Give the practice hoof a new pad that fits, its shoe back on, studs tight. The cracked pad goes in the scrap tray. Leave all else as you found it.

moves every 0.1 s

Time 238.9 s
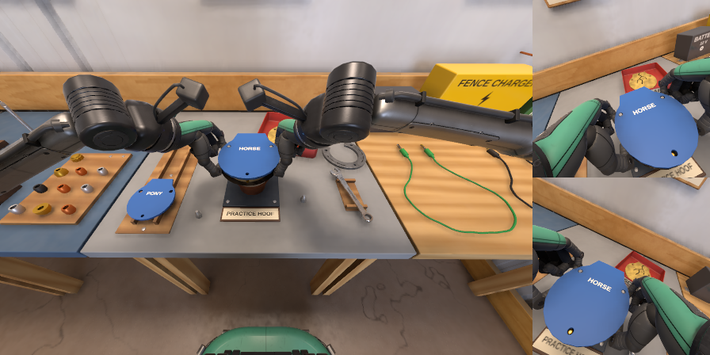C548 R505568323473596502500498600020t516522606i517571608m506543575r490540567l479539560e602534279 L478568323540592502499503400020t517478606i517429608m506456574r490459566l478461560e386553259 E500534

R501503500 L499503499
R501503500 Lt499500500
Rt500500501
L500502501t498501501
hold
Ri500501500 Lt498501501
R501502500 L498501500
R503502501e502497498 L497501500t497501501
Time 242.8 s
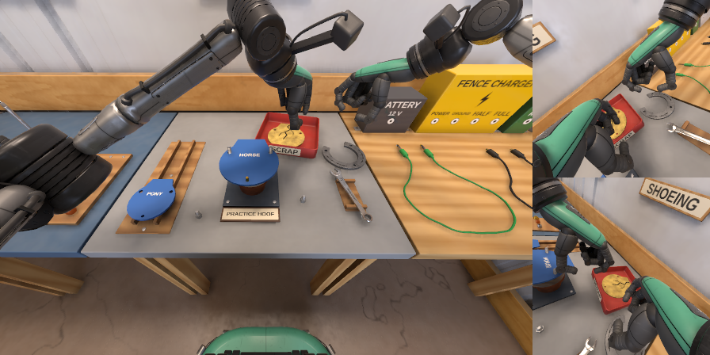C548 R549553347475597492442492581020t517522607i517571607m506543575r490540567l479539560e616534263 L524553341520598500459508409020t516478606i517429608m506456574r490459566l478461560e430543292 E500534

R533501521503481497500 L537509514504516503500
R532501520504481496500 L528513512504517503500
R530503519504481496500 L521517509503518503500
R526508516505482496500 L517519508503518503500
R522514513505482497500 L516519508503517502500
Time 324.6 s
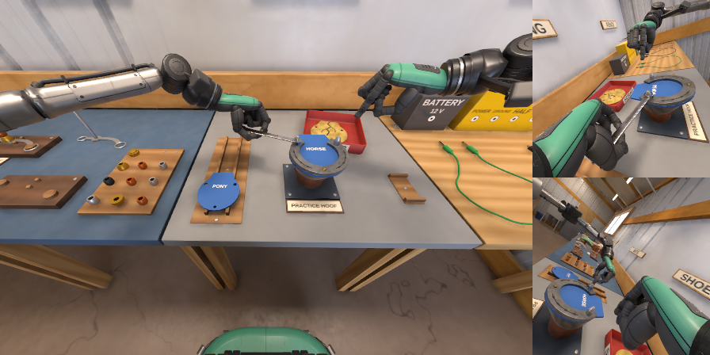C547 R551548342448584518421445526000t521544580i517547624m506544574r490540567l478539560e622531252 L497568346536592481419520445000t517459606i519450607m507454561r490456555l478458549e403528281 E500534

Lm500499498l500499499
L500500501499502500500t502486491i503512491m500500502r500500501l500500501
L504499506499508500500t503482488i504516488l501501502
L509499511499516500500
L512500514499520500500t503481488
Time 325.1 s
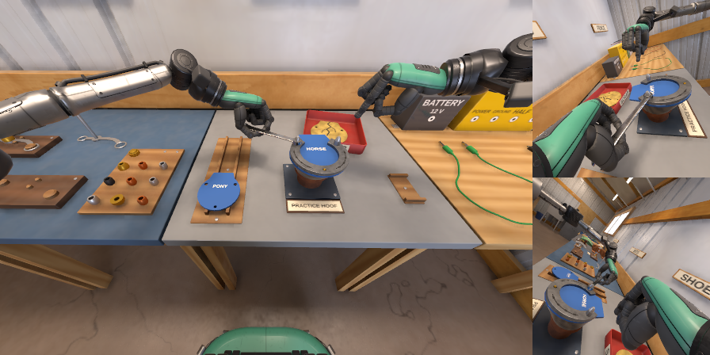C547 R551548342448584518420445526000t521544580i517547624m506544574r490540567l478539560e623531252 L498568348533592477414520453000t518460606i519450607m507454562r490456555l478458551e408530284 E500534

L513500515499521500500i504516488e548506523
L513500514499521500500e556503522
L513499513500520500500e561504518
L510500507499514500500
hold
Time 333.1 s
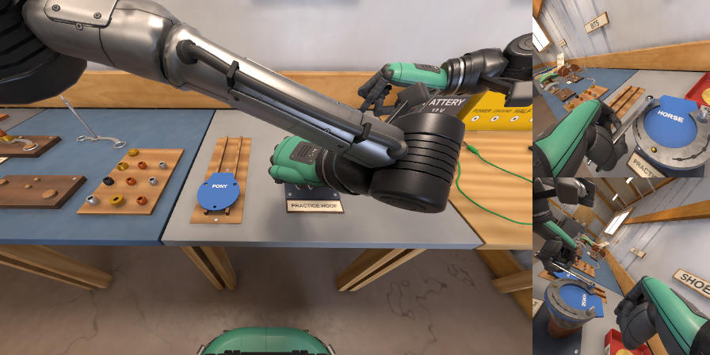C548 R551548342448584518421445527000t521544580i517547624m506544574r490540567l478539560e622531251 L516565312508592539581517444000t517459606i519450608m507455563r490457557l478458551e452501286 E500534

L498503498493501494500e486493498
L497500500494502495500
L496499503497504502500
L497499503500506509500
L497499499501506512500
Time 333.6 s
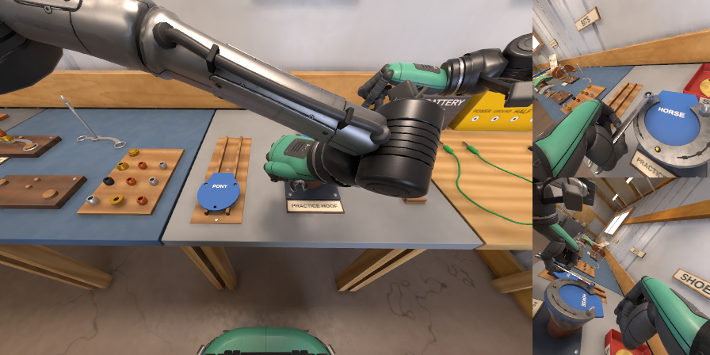C547 R551548342448584518420445527000t521544580i517547624m506544574r490540567l478539560e623531251 L515566312509594533578514439000t517459606i519450608m507455563r490457557l478458551e449499286 E500534

L497500498501505507500
L497500501500503498500
L496500502499502490500
L496501499498501488500
L496500499499502493500
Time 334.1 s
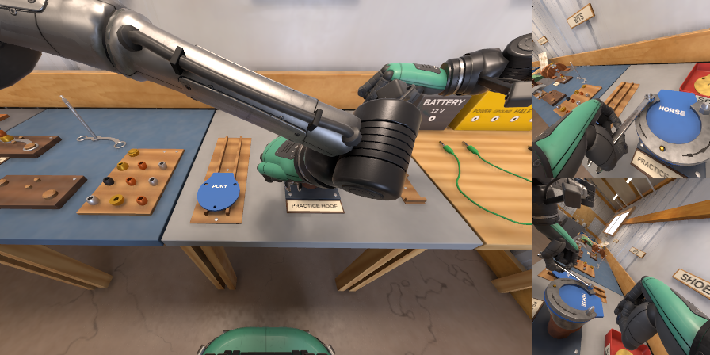C548 R551548342448584518420445527000t521544580i517547624m506544574r490540567l478539560e623531251 L513566312516594531575509434000t517459606i519450608m507455563r490457557l478458551e444500286 E500534

L497499502500504502500
L500500502501502508500t504482488i504517487
L504501498502497509500r499499499
R500500500 L506502496501493504500l500500499e521499499
L506502498499493496500t503484489i503514489e509501500
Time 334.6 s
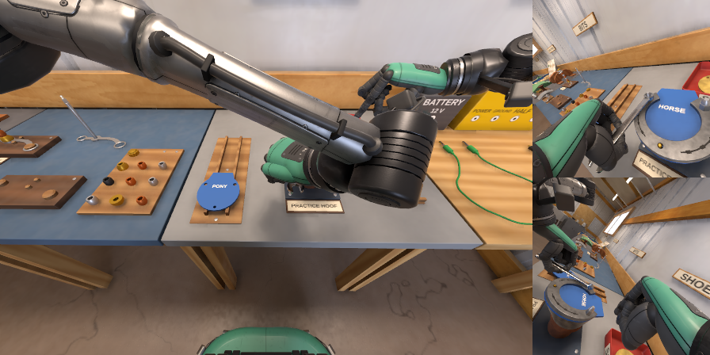C548 R551548342448584518421445527000t521544580i517547624m506544574r490540567l478539560e622531251 L514567312507594533576516437000t517459606i519450608m507455563r490457556l478458551e448499286 E500534

L502501501499496494500i503514490
L498500501500502498500l500500501
L496500500500504501500m500500501r500501501
hold
hold
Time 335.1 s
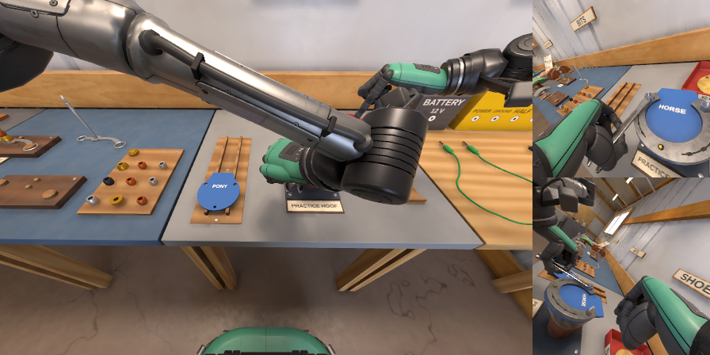C548 R551548342448584518421445526000t521544580i517547624m506544574r490540567l478539560e623531251 L513567312511594532575513436000t517459606i520450608m507455564r490457557l478458552e447500286 E500534

hold
L498500499502504500500
L496501499505507501500
L495502500506509501500
L494502501505510500500
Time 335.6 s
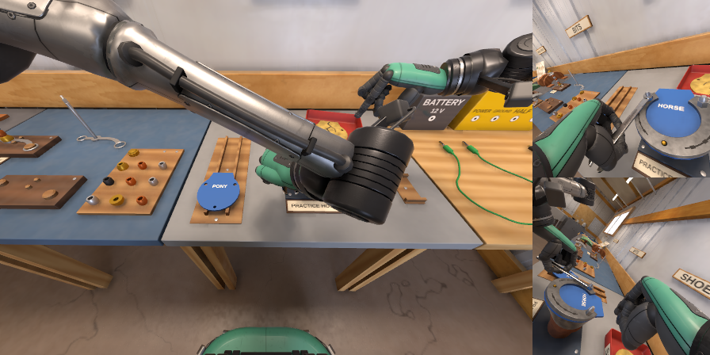C547 R551548342448584518421445526000t521544580i517547624m506544574r490540567l478539560e622531251 L512568312513592536569518429000t517459606i520450608m507455564r490458557l478458552e445499285 E500534

L491501503503513499500t504482488i504517487
L487500504502515500500m500500499r500499499
L489499502501510500500t504482487l501500499
L493499501500504500500
hold
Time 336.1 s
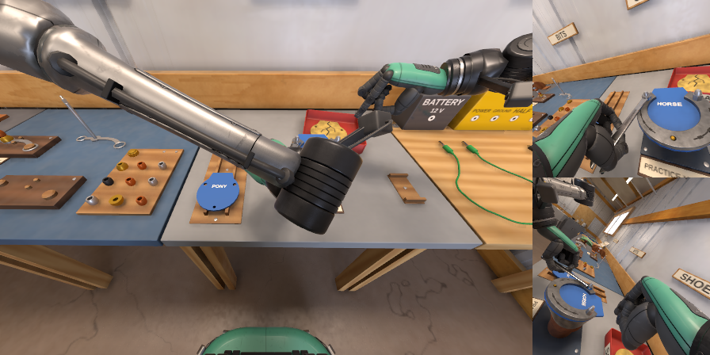C548 R551548342448584518421445527000t521544580i517547624m506544574r490540567l478539560e622531251 L509568313519591536556520420000t517460607i519450608m507455563r490457556l478458551e435498284 E500534

hold
L492500503500507499500
L487500506501513499500e470497492
L484500508501516500500
L484500509500516500500
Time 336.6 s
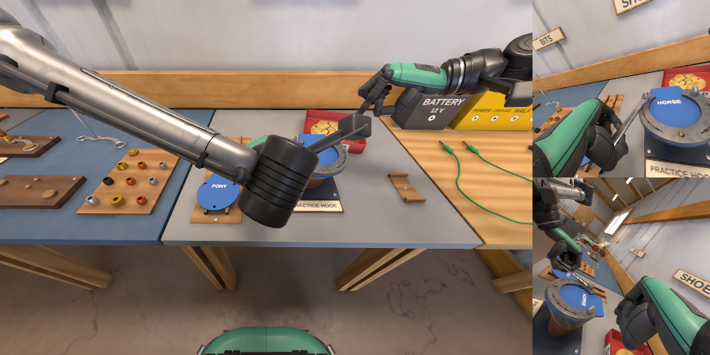C547 R551548342448584518421445526000t521544580i517547624m506544574r490540567l478539560e622531252 L506568316524591533542521412000t517460606i519451608m507455563r490457556l478458551e427497282 E500534

L485500509500516500500
L486500509500515499500
L489500507500510499500
hold
hold
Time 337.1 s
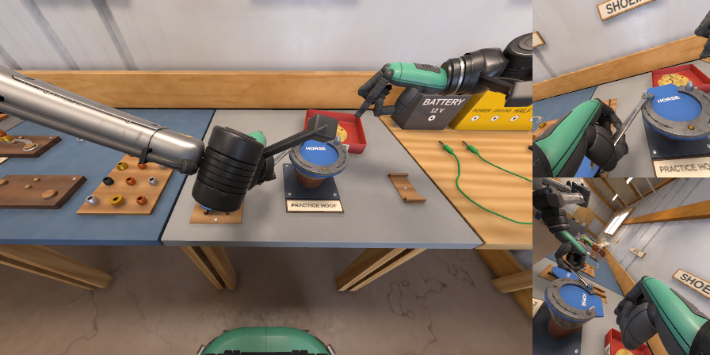C548 R551548342448584518421445526000t521544580i517547624m506544574r490540567l478539560e622531252 L502568318530591528527520406000t517460606i520451608m507455563r490457556l478458551e414499278 E500534

hold
L492499506500507500500
L489499510500513500500e473505487
L486499513500515499500e468506483
L487499514500516499500
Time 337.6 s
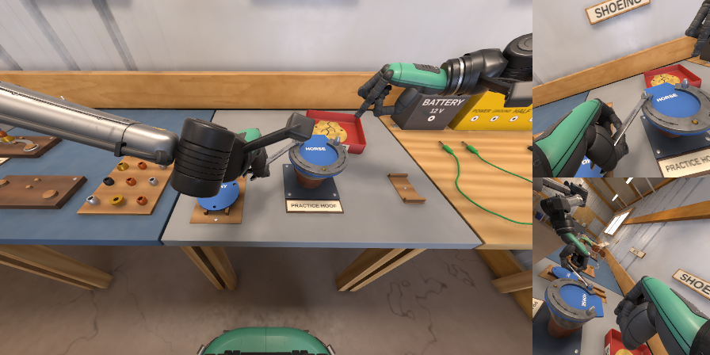C547 R551548342448584518421445526000t521544580i517547624m506544574r490540567l478539560e622531252 L500568320533591524514520403000t517460606i520451608m507455563r490457556l478458551e407501275 E500534

L488499515500516499500
L488499515500515499500
L490499512500510499500
hold
hold
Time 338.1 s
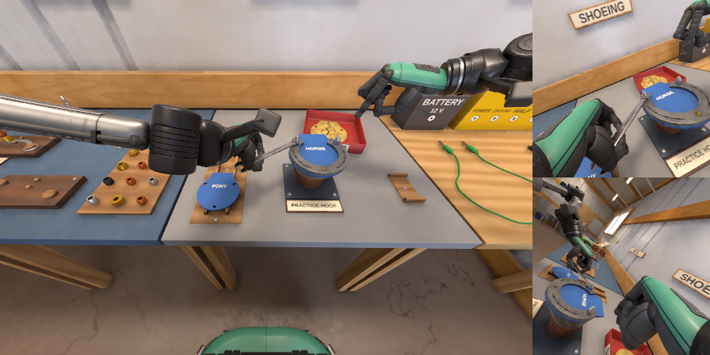C547 R551548342448584518421445526000t521544580i517547624m506544574r490540567l478539560e622531252 L498568324537591517495521402000t517460606i520451607m507455563r490457556l478458551e399504270 E500534

hold
L494500508499505499500
L492500512499509499500
L491499515500511499500
L492499515500511500500
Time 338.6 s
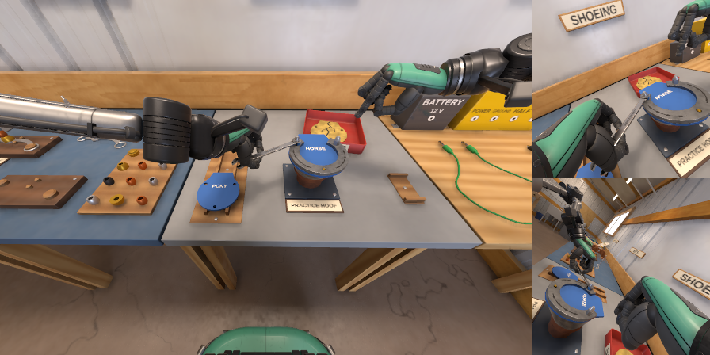C547 R551548342448584518421445526000t521544580i517547624m506544574r490540567l478539560e622531252 L497568326538591513484520403000t517461606i520451607m507455563r490457556l478458551e396506269 E500534

L493499512500508500500
hold
hold
hold
L494501511499507499500
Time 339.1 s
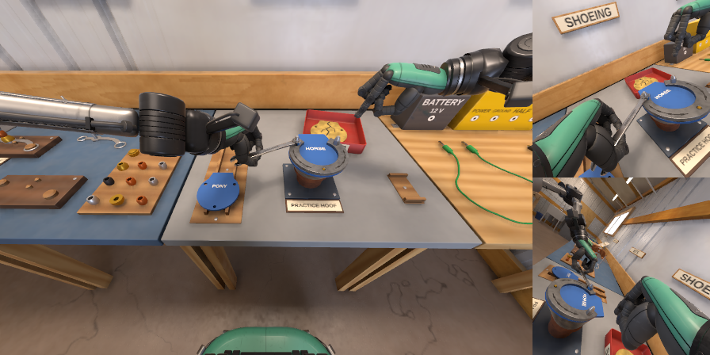C547 R551548342448584518421445526000t521544580i517547624m506544574r490540567l478539560e622531252 L496568327539592511479521404000t517461606i520451607m507455563r490457556l478458551e395506268 E500534

L493501516499513499500
L493500516499511499500
hold
hold
hold
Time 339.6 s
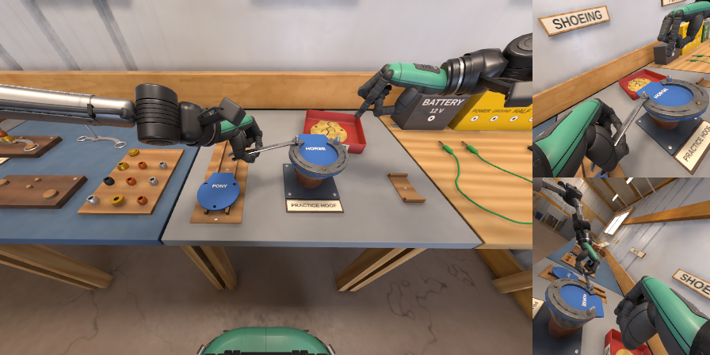C547 R551548342448584518421445526000t521544580i517547624m506544574r490540567l478539560e622531252 L495568330540591506469520407000t518461606i520452607m507455563r490457556l478458551e394506267 E500534

L495501512499506500500e500502501
L495501516499511499500e501502502
L495500516499509499500e501502502
hold
hold
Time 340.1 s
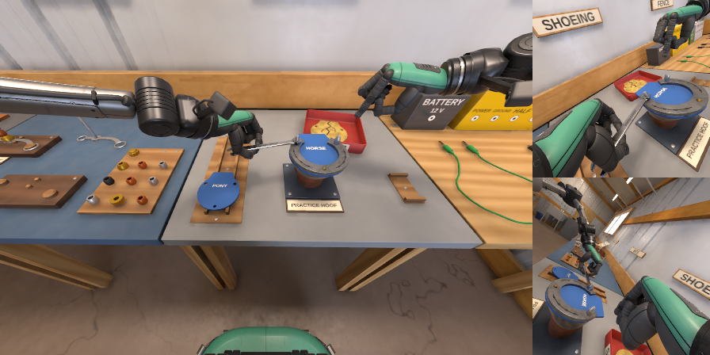C547 R551548342448584518421445526000t521544580i517547624m506544574r490540567l478539560e622531252 L495568333540591502460520411000t518461606i520452607m507455563r490457556l478458551e395507267 E500534

hold
L497501511499507500500e499506503
L496501515499512500500e500511506
L496501514500510499500
L497501510
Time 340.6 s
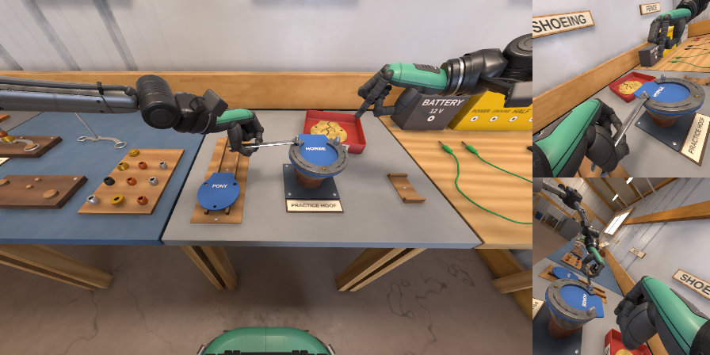C547 R551548342448584518421445526000t521544580i517547624m506544574r490540567l478539560e622531252 L495569335540592498450520415000t518461606i520452607m507455563r490457556l478458551e395509269 E500534

hold
hold
L498501513499507500500
L498501519499514500500
L499501523499518499500
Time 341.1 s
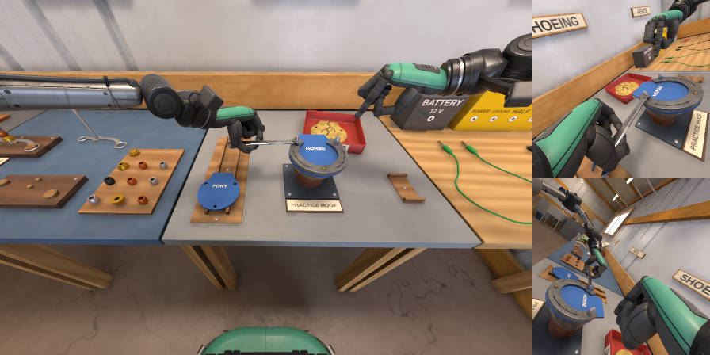C547 R551548342448584518421445526000t521544580i517547624m506544574r490540567l478539560e622531252 L495569338539592494441520422000t519461606i520452607m507456563r490457556l478458551e395513271 E500534

L500501522499518499500
L499501517499512499500
Lm500499500
hold
hold
hold
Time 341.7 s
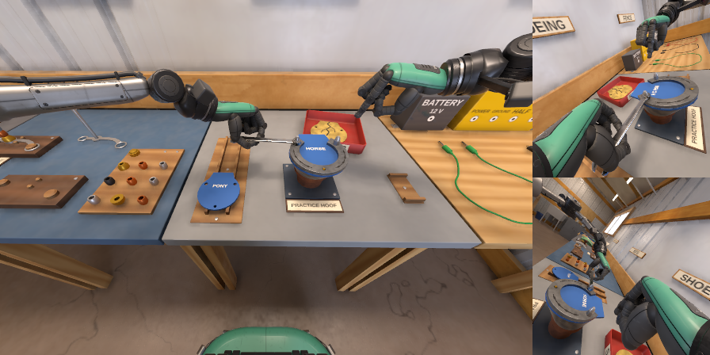C547 R551548342448584518421445526000t521544580i517547624m506544574r490540567l478539560e622531252 L496569341539592489432520429000t520461606i520452607m507455563r490457556l478458551e396521275 E500534

hold
hold
L501500513499509500500t500482489i503513489m500500499r500499499l500499499
L503499518499515500500t499486492i502509492m500499497r500499498l500499498
L505500522499519499500i502509493m500499498r500499498
L505500522499518499500t501480488i504514488m499500500l500500501
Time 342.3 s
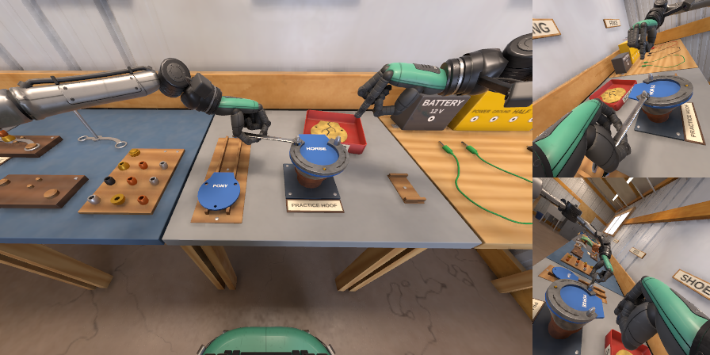C547 R551548342448584518420445526000t521544580i517547624m506544574r490540567l478539560e623531252 L497568345536592482420520443000t520462606i520452607m507454560r490456554l478457549e401526279 E500534

L504500516499512499500m500501502r500500501
L502499511t500479488
Lr500501501
hold
L501500509499503500500
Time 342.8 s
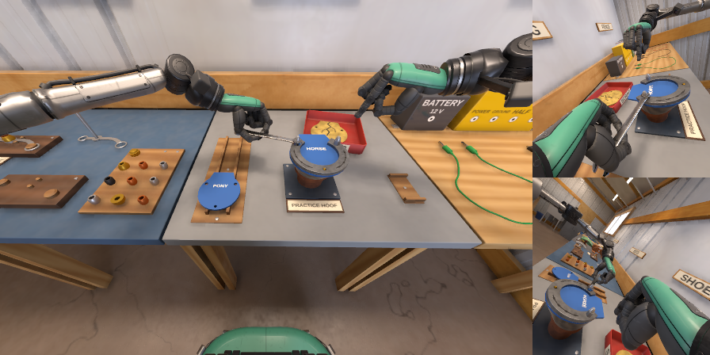C547 R551548342448584518420445526000t521544580i517547624m506544574r490540567l478539560e623531252 L498568346535592480417520448000t521462606i520453607m507455562r490457556l478458551e404529282 E500534

L505500513499509500500
L508500517499515500500e532506519
L508500516498513499500e528504515
hold
Li503513489l501501500
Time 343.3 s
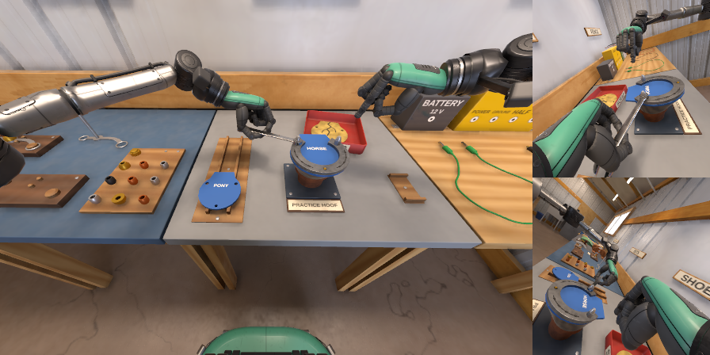C547 R552548342449584518420445526000t521544580i517547624m506544574r490540567l478539560e623531253 L500568348533591476411521460000t523463606i520453606m507455562r490457556l478458551e411531287 E500534

hold
L504500510
L505500512499505501500
L506499513499508500500
L506499514
hold
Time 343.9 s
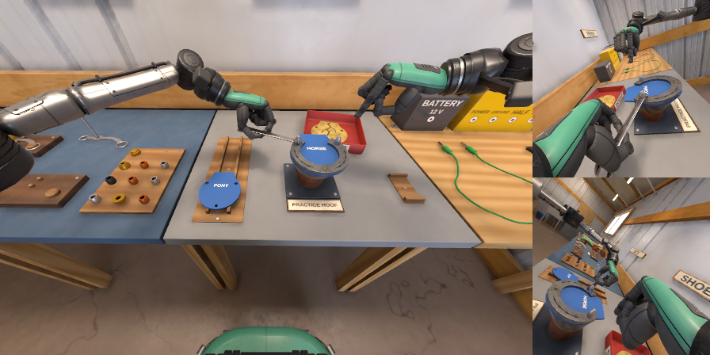C547 R552547342449584518420445526000t521544580i517547624m506544574r490540567l478539560e623531253 L500568349532591475409522464000t525464606i520454606m507455562r490457556l478458551e413531288 E500534

hold
hold
L502499508497497501500
L498500503497491501500
L496500498497488501500
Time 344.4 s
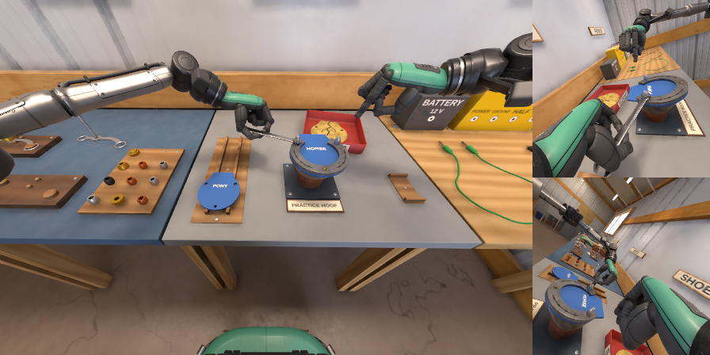C547 R551548342448584518420445526000t521544580i517547624m506544574r490540567l478539560e623531252 L499568348534591478414521454000t524462606i520453607m507455562r490457556l478458551e408530285 E500534

L496500494498488500500i503513488
L498499495498492500500
hold
Lt499481487i504516487
hold
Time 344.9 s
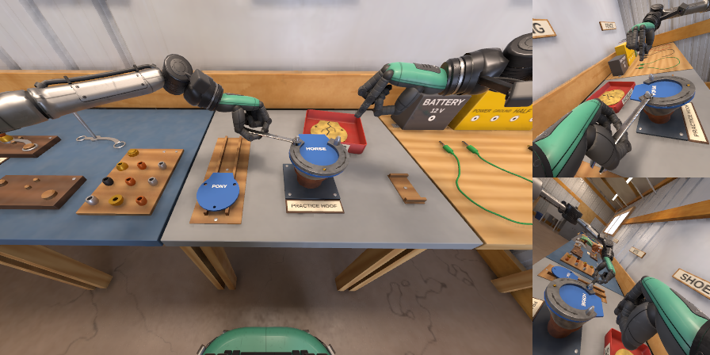C548 R551548342448584518421445527000t521544580i517547624m506544574r490540567l478539560e623531251 L498568346536591480419520445000t522460607i520452607m507455562r490457556l478458551e403528281 E500534

Lt498485490i503512490m500499498r500499498l500499499
Lt497490494i502507494m500499497l500499498
L500500499t496496497i501503497r500499498
L500500498t496499498i500500498m499500500
Lt497500498i500500499m500501504r500501502l501501502
Li500498499m500502506r500502504l501502504
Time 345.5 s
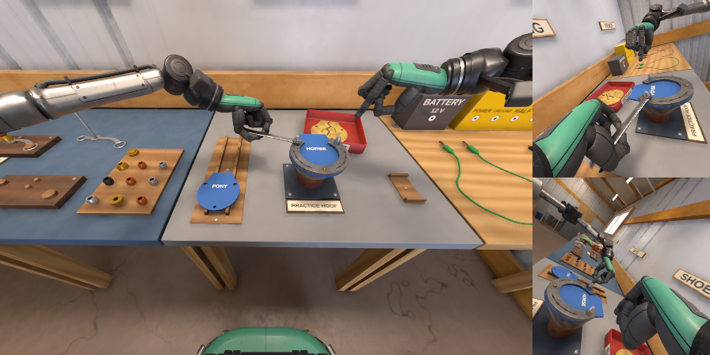C548 R551548342448584518421445527000t521544580i517547624m506544574r490540567l478539560e623531251 L498568346536591480419520446000t519461606i519449607m506454561r490456554l478458549e403528281 E500534

Li500499500m500502506r500502505l501502504
Ll501501503
L500500500499500498500i500501500m500500502r500500502
L501500500498500495500l500500501
L500501498497498494500t500498499m500500501l500500501
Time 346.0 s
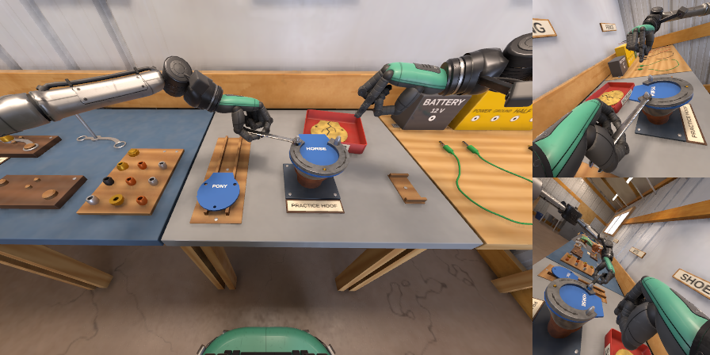C548 R551548342448584518421445527000t521544580i517547624m506544574r490540567l478539560e622531251 L498568346539590478419522445000t518461605i519448607m507456567r490458560l479460554e403530281 E500534

L498501495498495496500i500502499
L497500492499491499500e487490489
L497498490500489500500t500497499
L497497491500491499500t500492497i501507497
L498499496499496496500t501491496i502508496m500500498r500500499l500499499
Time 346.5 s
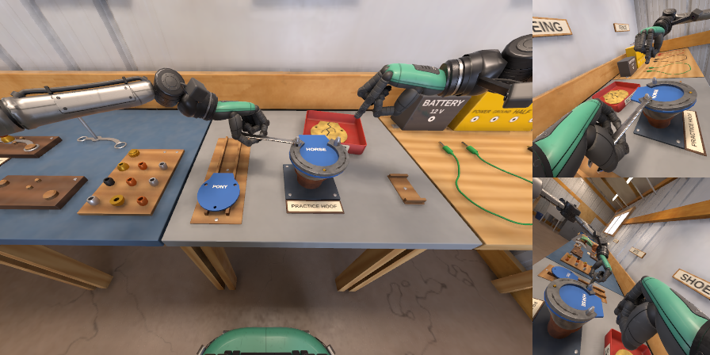C547 R551548342448584518421445526000t521544580i517547624m506544574r490540567l478539560e622531252 L497569342545588483428524434000t518460605i519448607m507456567r490458560l478460554e397527276 E500534

L500499501502500494500t501490495i502511494r499499498l500499498
L501499502508502491500t501488494i502512493m500500497r499499497
L501497502506502492500t502486492i503513491l500499498
L500498501495502495500t502484490i503514489m500499498r500500498
L501497501486503497500t502483489i503517488
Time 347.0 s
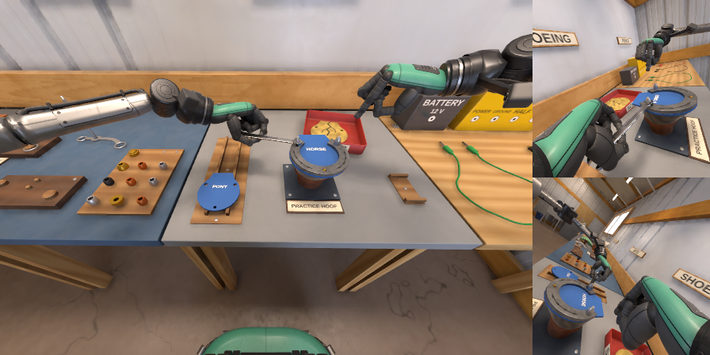C547 R551548342448584518420445526000t521544580i517547624m506544574r490540567l478539560e623531252 L498568343554583484431533436000t518459607i519450608m507456564r490457557l478458552e396533275 E500534

L501497502482503498500t502481487i504518486
L500497500488502496500m500500499
L499497498501499492500
L499498497508497490500t501491495i502507495m500500501
L500498499507499490500t502486491i503513490m500500501
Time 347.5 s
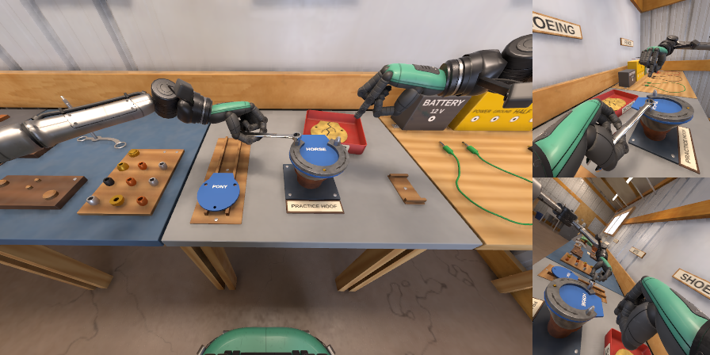C547 R551548342448584518421445527000t521544580i517547624m506544574r490540567l478539560e623531252 L498567343562575475433533433000t518460607i519450608m507455563r490457556l478458551e396537276 E500534

L500498501503501493500t501491495i502507495
L500499501501501497500t501490494i502508494r500500501
Lt501488493i502509493m500501501l501501501
Lt502485491i503511491
Lt502483489i503513490
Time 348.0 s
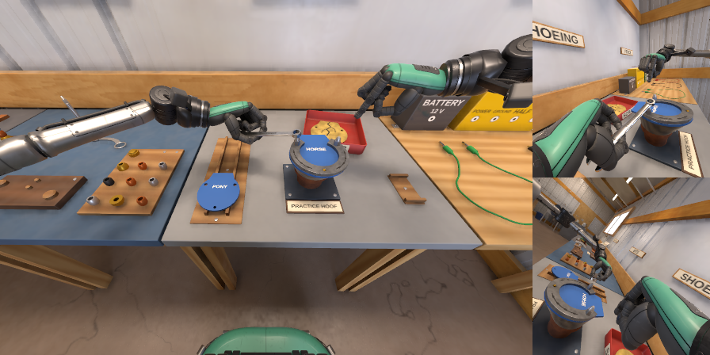C547 R551548342448584518421445527000t521544580i517547624m506544574r490540567l478539560e622531252 L498566343566571477435539435000t518459607i519450608m507456564r490457557l478459552e396541275 E500534

R504497495500503500500 L499497500500500502500t503481487i504518486r500500499l500500499
R512493487501508501500 L499492501501499507500m500499499l500499499
R521488477502513503500 L500486500502499512500
R527484470502517504500 L501482498502500515500r500499499
R529483468502519504500 L507484495502503515500
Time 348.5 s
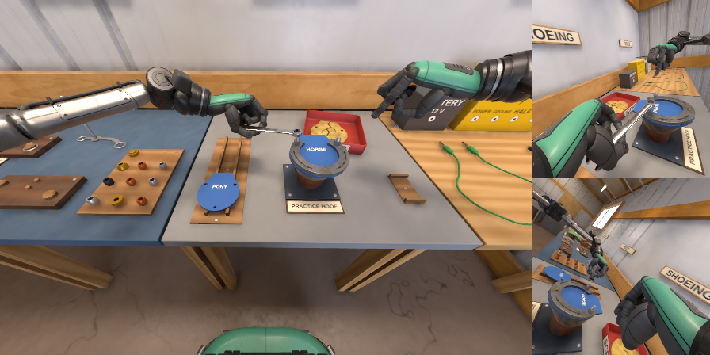C547 R559544335450582528428442538000t521544580i517547624m506544574r490540567l478539560e627532236 L498562343555581479430531435000t518459607i519450608m507455563r490457556l478458551e397532276 E500534

R529482468502519504500 L517488492502509511500
R528483468501518504500 L526493488501514507500e523490517
R528483469501518504500 L532495486501517504500e526497518
R527484471501517504500 L534496485501518502500e530499519
R524486474502515503500e490507455 L534495485500518501500e532500518
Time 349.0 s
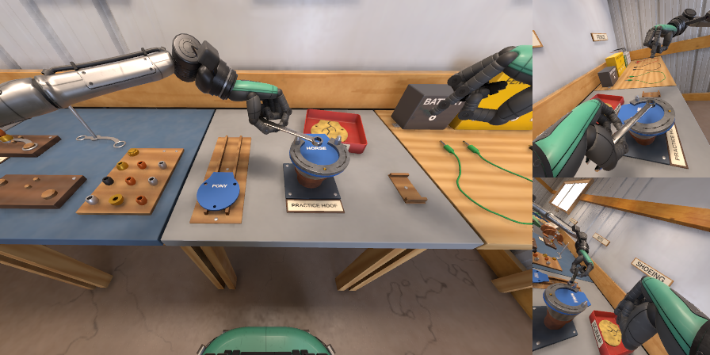C548 R574535319456577546448436557000t521544580i517547624m506544574r490540567l478539560e627534206 L510558337538587470414522455000t518459607i519450608m507455563r490457556l478458551e408527284 E500534

R516491481501511502500 L533496485500518501500
R507495491 L533497485500518502500
L534497485500518502500
L534497485500518502500
R500500501500500500500 L532496485500516501500e540498509
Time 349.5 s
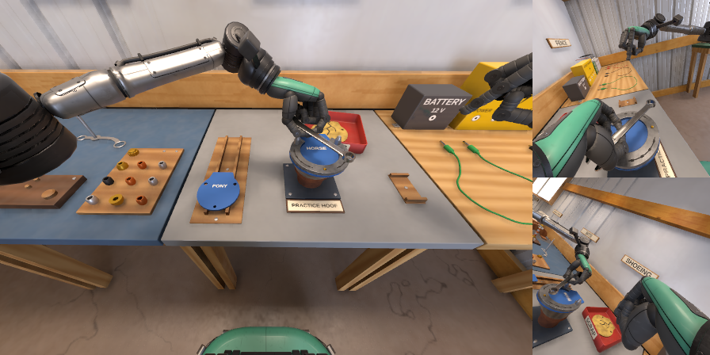C548 R578532315460576551455435562000t521544580i517547624m506544574r490540567l478539560e625535198 L527557328524588459403519485000t518459607i519450608m507455563r490457556l478458551e428528292 E500534

R500500500 L527496487500514501500e537496506
L518497491500510501500
L508499495
hold
hold
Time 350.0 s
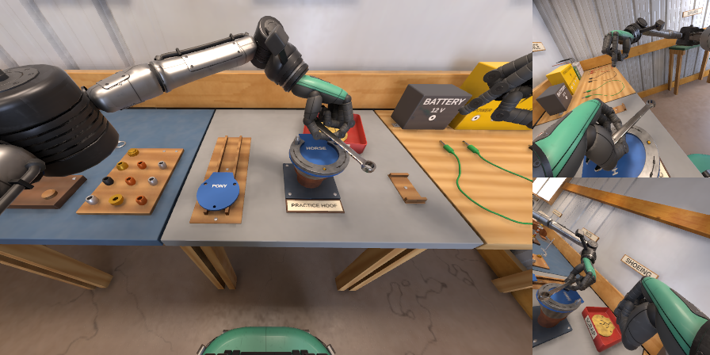C548 R578533315460576551455435562000t521544580i517547624m506544574r490540567l478539560e625535198 L534556324516588456402518499000t518459607i519450608m507455563r490457556l478458551e439527294 E500534

hold
hold
hold
L501500501
hold
